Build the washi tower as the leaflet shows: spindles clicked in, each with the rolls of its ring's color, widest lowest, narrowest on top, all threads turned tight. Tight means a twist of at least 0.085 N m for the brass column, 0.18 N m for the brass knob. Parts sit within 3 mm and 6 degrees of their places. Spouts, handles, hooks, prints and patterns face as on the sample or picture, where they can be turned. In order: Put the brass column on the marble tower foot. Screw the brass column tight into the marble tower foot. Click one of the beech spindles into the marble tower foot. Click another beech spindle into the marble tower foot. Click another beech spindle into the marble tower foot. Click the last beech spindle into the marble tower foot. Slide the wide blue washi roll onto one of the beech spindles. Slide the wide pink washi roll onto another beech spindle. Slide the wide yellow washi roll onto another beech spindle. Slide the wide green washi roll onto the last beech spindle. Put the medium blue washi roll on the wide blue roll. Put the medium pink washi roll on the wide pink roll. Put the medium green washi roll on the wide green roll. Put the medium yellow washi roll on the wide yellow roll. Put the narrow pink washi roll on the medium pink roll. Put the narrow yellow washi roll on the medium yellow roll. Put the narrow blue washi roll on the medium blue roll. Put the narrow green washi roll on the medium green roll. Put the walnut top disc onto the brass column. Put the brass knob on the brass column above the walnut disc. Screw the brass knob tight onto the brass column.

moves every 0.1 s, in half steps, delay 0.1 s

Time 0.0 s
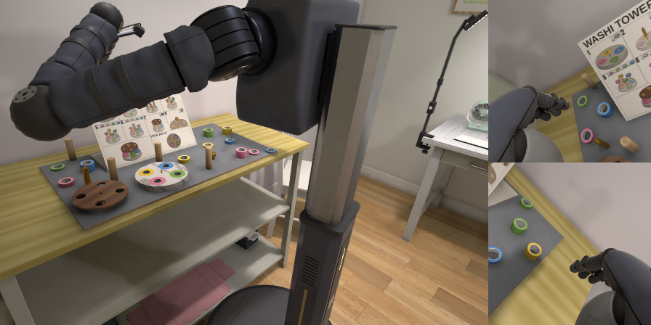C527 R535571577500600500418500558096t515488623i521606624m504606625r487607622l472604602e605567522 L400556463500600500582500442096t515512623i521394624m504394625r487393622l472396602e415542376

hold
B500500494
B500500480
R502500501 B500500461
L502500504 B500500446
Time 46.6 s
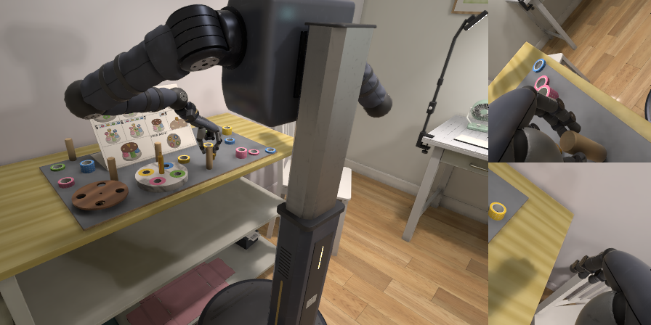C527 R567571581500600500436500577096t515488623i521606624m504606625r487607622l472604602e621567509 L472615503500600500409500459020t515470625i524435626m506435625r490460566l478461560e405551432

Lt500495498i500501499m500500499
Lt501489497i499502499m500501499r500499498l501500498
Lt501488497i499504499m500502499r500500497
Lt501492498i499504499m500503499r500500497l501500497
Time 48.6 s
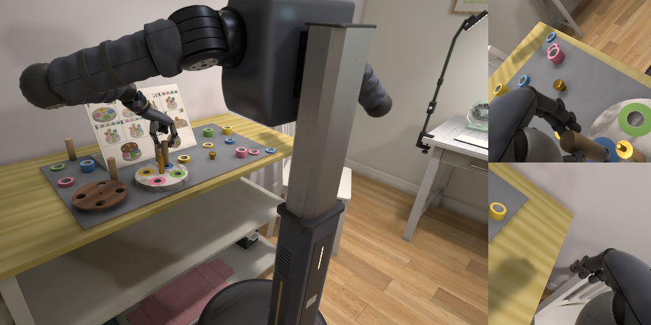C527 R567571581500600500436500577096t515488623i521606624m504606625r487607622l472604602e621567509 L434606493500600500412500452018t515469624i524435625m507435625r490458556l478458551e398539409

hold
L498502499504500498500
L498502499508500495500
L498504499508500495500
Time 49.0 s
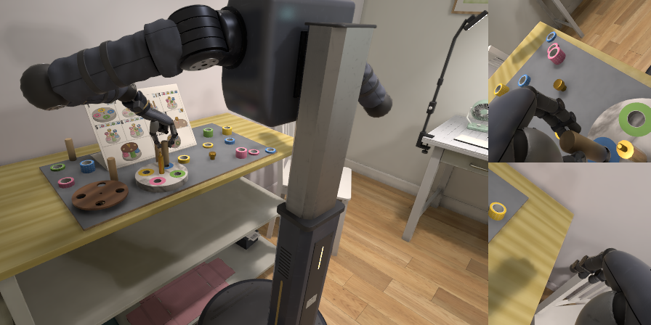C527 R567571581500600500436500577096t515488623i521606624m504606625r487607622l472604602e621567509 L434607493501600502412502452018t515469624i524435625m506436625r490457556l478458551e398540408

L498504499508500495500
L500506500
L500510500503500499500
L501512498
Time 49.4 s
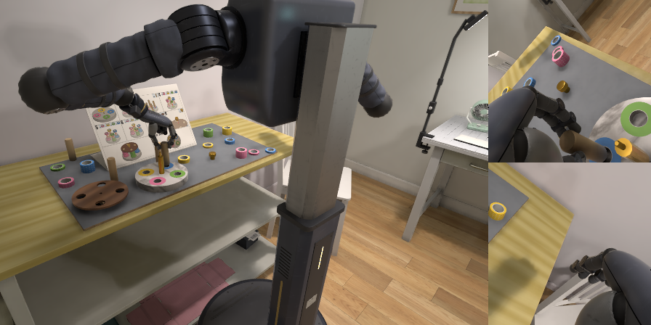C527 R567571581500600500436500577096t515488623i521606624m504606625r487607622l472604602e621567509 L433608493503600506412506452018t515469624i524435625m506436625r490457556l478458551e399541407

L501514498
L500514500
L500518500
hold
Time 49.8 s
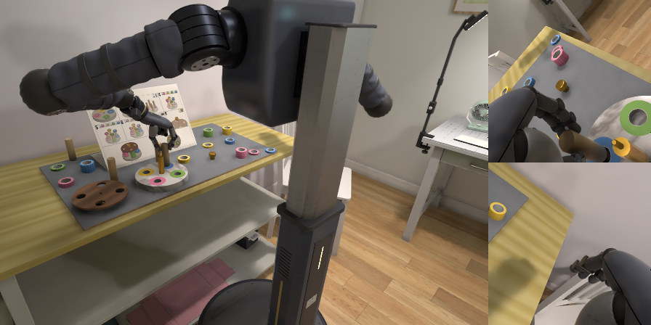C527 R567571581500600500436500577096t515488623i521606624m504606625r487607622l472604602e620567509 L433609493503600507412506452018t515469624i524436625m506436624r490457556l478458551e399542407

hold
hold
L499500497
L499488497
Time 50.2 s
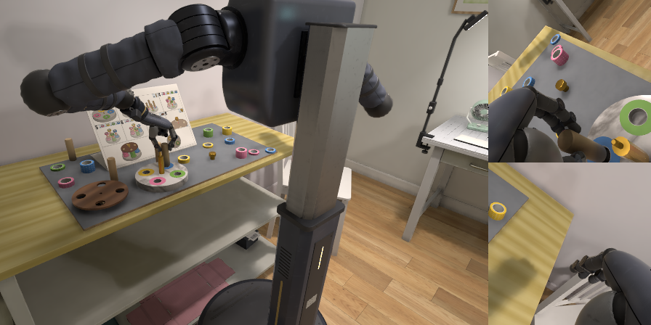C527 R567571581500600500436500577096t515488623i521606624m504606625r487607622l472604602e620567509 L434610494503600507412506452018t515469624i524436625m506437624r490457556l478458551e399541406

L500482500
L500482500
L500488500
L500494500
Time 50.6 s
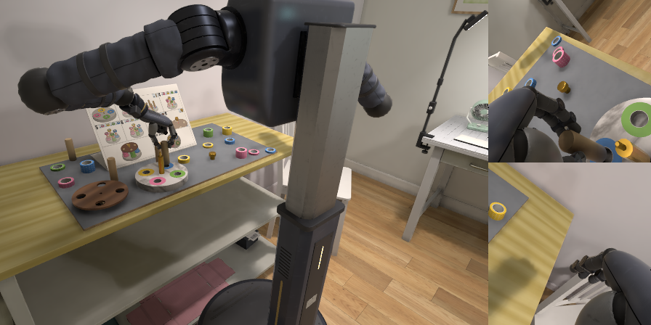C527 R567571581500600500436500577096t515488623i521606624m504606625r487607622l472604602e621567509 L434607493503600507412506452018t515469624i524436625m506436624r490457556l478458551e399540406

hold
hold
L498502499504500498500
L498504499509500496500
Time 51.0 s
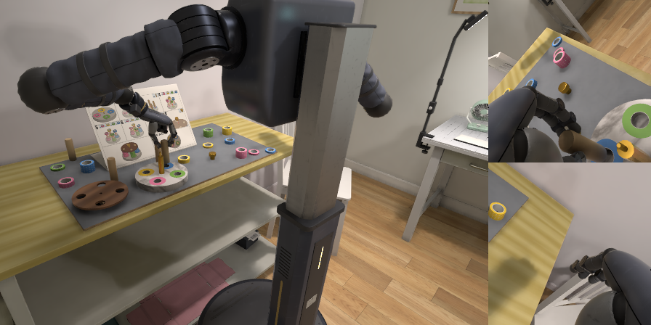C527 R567571581500600500436500577096t515488623i521606624m504606625r487607622l472604602e621567509 L433606493503600507412506452018t515469624i524436625m506436624r490457556l478458551e399540406

L499504497509500496500
L499506497509500496500
L500508500
L500512500501500498500
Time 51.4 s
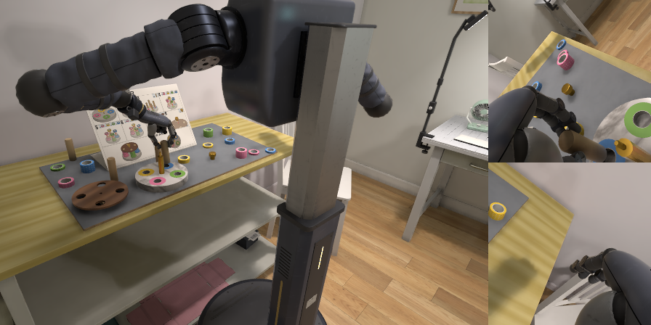C527 R567571581500600500436500577096t515488623i521606624m504606625r487607622l472604602e621567509 L433607493506599514413512453018t515469624i524436625m506436624r490457556l478458551e399542403

L502512501
L502514501
L500514500
L499514497t500490497m501503499
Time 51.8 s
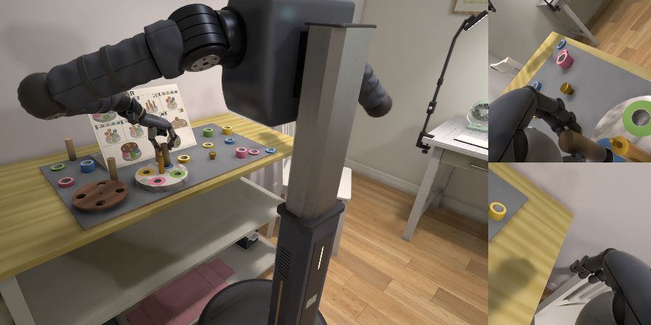C527 R567571581500600500436500577096t515488623i521606624m504606625r487607622l472604602e621567509 L433610494507599514413513453018t515469624i524436625m506436624r490457556l478458551e400543403

L499514497
hold
hold
L501500498e497494501
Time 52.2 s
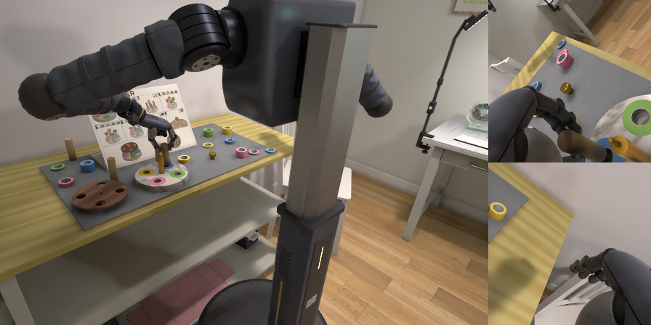C527 R567571581500600500436500577096t515488623i521606624m504606625r487607622l472604602e620567509 L433610494507599514413513453018t515469623i524436625m506436624r490457556l478458551e400543403

L501488498e496488500
L500482500e496488500
L500482500
L501488498
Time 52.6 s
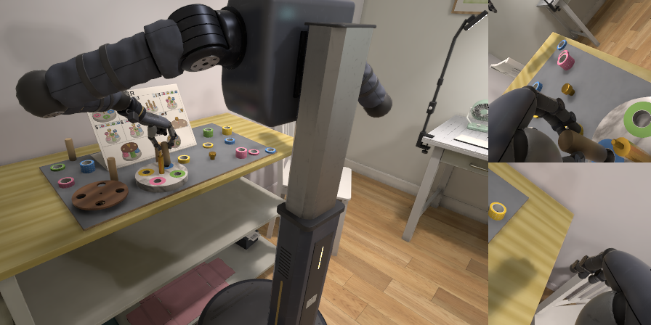C527 R567572581500600500436500577096t515488623i521606624m504606625r487607622l472604602e621567509 L433607493507599514413512453018t514469624i524436625m507436624r490457556l478458551e399541403

Lt502490498
hold
hold
L498502499496500502500
